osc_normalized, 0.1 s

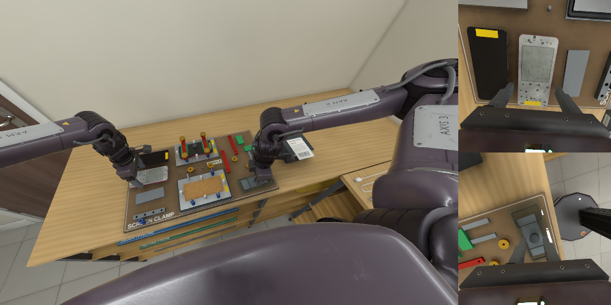R 368 -208 64, 0 0 -100, -98 20 0, 34. L 519 255 48, 0 0 -100, -100 3 0, 86. Base. Camera 127 -20 625, 57 -16 -81, -27 -96 0

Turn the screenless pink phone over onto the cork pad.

[0.000, 0.000, 0.000, 0.000, 0.000, 0.000, 0.38, 0.002, -0.002, -0.019, 0.000, 0.000, 0.000, -0.57, 0.000, 0.000, 0.000]
